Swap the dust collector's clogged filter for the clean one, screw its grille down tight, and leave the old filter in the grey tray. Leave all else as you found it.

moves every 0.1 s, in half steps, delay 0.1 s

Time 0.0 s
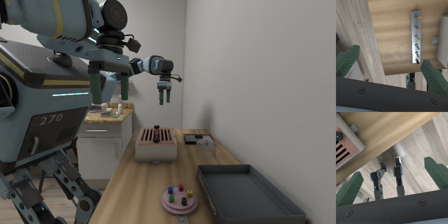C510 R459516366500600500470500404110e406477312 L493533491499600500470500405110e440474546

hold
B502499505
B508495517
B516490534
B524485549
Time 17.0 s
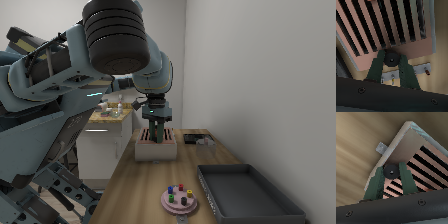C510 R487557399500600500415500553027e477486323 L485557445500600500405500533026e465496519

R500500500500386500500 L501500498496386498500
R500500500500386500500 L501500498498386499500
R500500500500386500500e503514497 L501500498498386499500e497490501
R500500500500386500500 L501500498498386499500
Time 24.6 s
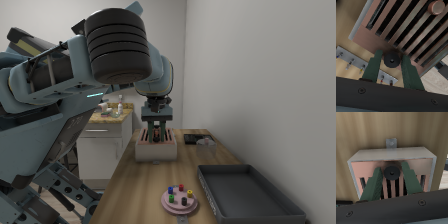C510 R487557398500600500401500485035e478489322 L485557445500600500407500463035e464494519

R500500500500614500500 L500500500500612500500
R499500502500614500500e494478504 L500502500502614501500e504508502
R500500500500614500500 L500500500502614501500
R500500500500614500500 L500500500500614500500
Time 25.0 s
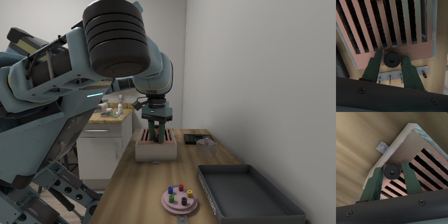C510 R487557399500600500423500564035e477485323 L485557445500600500410500544035e465497519

R500500500500614500500e493478506 L500500500500614500500e503510503
R500500500500612500500 L500500500501614498500
R500498500500606500500 L500500500503606499500
R500500500500568500500 L500500500502568501500e498500499
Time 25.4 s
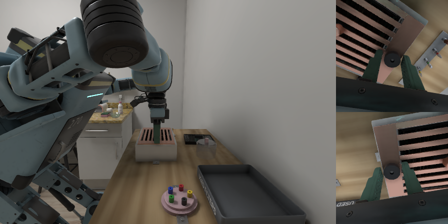C510 R487557399500600500495500600035e476481324 L485557445500600500473501596035e465499519

hold
hold
R500500500500500500500 L499502502500500500500
hold
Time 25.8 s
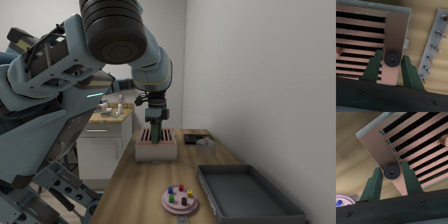C510 R487557398500600500525500597035e475480325 L485557445500600500503500600035e465499519

L500500500
R500500500500492500480 L500500500500492500480
R500500500500454500500 L500500500500452500500
R500500500500412500500e504514495 L500500500498412499500
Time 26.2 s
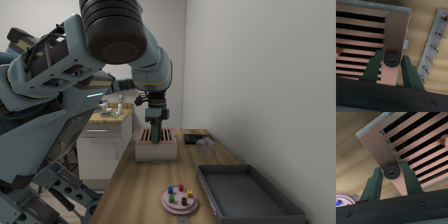C510 R487556399500600500524500597034e475480325 L485557445500600500501500600034e465499519

R500500500500390500500 L500500500498392499500
R500500500500386500500 L500500500498388499500e498490499
R500500500500386500500 L500500500497386501500
R500500500500386500500e504514495 L500500500497384501500e496486498
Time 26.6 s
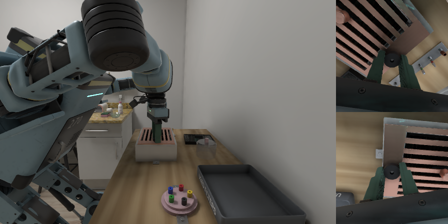C510 R487556399500600500453500588027e476484324 L485557445501600500435500576026e465498519

R500500500500388500500 L500500500498386499500
R500500500500388500500 L500500500500388500500
R500500500500386500500e503516497 L501500498498388499500e499488497
R500500500500384500500 L501500498498386499500
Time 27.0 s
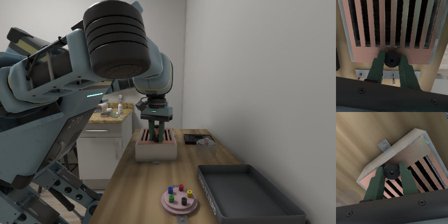C510 R487556399500600500403500525027e478488323 L485557445500600500400500502025e465496519

R500500500500386500500 L501500498498386499500e499488497
R500500500500388500500 L501500498498386499500
R500500500500388500500 L503500499498386499500e496482498
R500500500500386500500e502512496 L503500499498386499500
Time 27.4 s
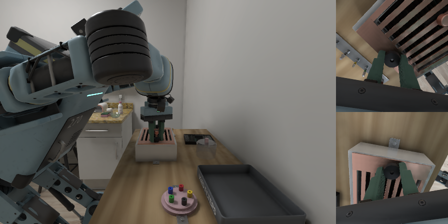C510 R487556399500600500417500444027e478491322 L484557445500600500432500427025e464493519

R500500500500386500500 L503500499498386499500
R500500500500384500500 L503500499498386499500
R500500500500386500500e502512496 L502500501498386499500e496486498
R500500500500386500500 L502500501498386499500
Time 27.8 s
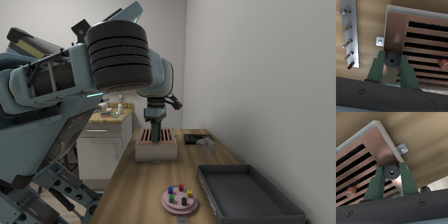C510 R487556399500600500486500401027e479494322 L484557445500600500508500400025e464490518

R500500500500386500500 L502500501498386499500e494480498
R500500500500388500500 L502500501499386497500
R500502500500386500500e501506498 L502500501499386497500
R500502500500400500510 L502500501498400499510
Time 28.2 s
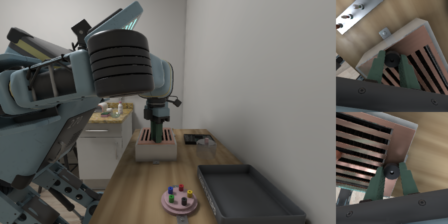C510 R487556399500600500564500423027e479497321 L484557445500600500580500439025e463486517

R500502500500480500508 L502500501498480499500
R500500500500562500500 L500500500499564497500e500510506
R502500501500604500500 L500500500501606498500
R500500500500614500500e497484501 L500500500502612501500e503514503
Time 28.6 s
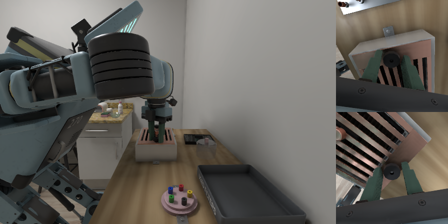C510 R487556399500600500577500436035e479497321 L485557445500600500589500455035e463486517

R500498500500614500500 L500500500502612501500
R500498500500614500500 L500500500500614500500e503516503
R500500500500614500500 L500500500500614500500
R500500500500614500500e497484501 L500500500500614500500e501510503
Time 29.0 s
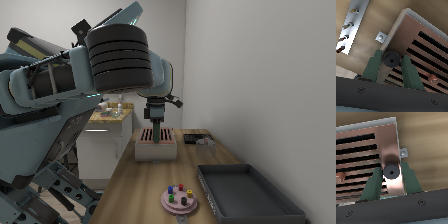C510 R487556399500600500504500400035e479494322 L485557445500600500527500404035e463489518

R500500500502612501500 L500500500502612501500
R500500500500614500500 L500500500503614499500
R500502500500614500500e497484503 L500502500501614498500
R500500500500614500500 L500500500500614500500e501510503
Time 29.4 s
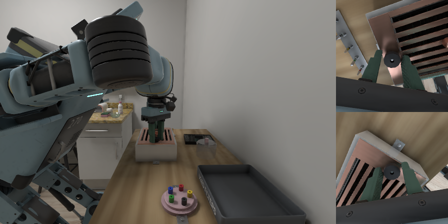C510 R487556398500600500428500430035e478492322 L485557445500600500446500416035e464492518

R500498500500612500500 L500500500502612501500
R500500500500612500500 L500500500502612501500
R500500500500612500500e497484503 L500500500502612501500e500512500
R500500500500614500500 L500500500500614500500
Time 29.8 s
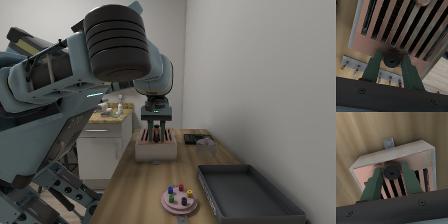C510 R487556398500600500400500506035e478488322 L485557445500600500401500484035e464495519

R500500500500614500500 L500500500501614498500e501510503
R500500500500614500500 L500500500501614498500
R499500502500614500500 L500500500502614501500e501508503
R500502500500614500500e493478508 L500502500502614501500
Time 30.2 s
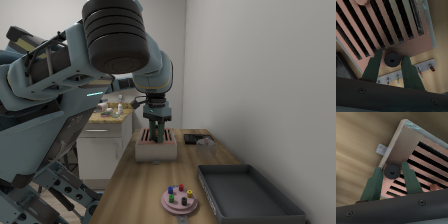C510 R488556399500600500438500578035e477484323 L485557445501600500422501562035e465498519

R500498500500614500500 L500500500500614500500e500504500
R500498500500596500480 L498500499500596500480
R500498500500520500500 L500498500501520498500
R500500500500436500500 L500500500500438500500
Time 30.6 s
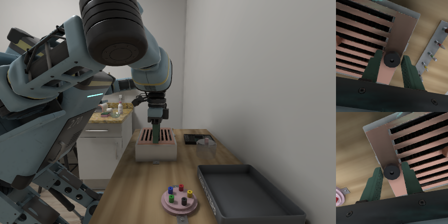C510 R487556399500600500513500599035e475480325 L485557445500600499490501599031e465499519

R500502500500394500500e506518496 L500500500500396500500e498490499
R500502500500386500500 L500500500500386500500
R500502500500386500500 L500500500498386499500e497488501
R500502500500386500500 L500500500498386499500
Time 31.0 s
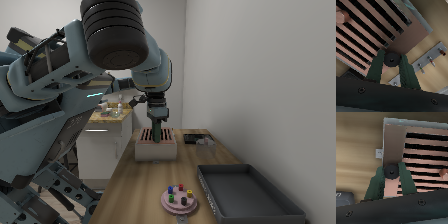C510 R487556399500600500453500588025e476483324 L485557445500600500435500576027e465498519

R500502500500386500500 L500500500498386499500e497488501
R500502500500388500500 L500500500498386499500
R500502500500386500500 L500500500498386499500e497484497
R500502500500386500500e503514499 L500500500498386499500
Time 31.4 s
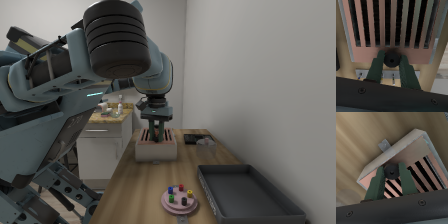C510 R487556398500600500403500524025e478487323 L485557445500600500400500502027e465496519

R500502500500386500500 L500500500498386499500
R500502500500386500500 L500500500498386499500
R500502500500388500500e503516497 L500500500498386499500
R500502500500386500500 L500500500498386499500e497484497
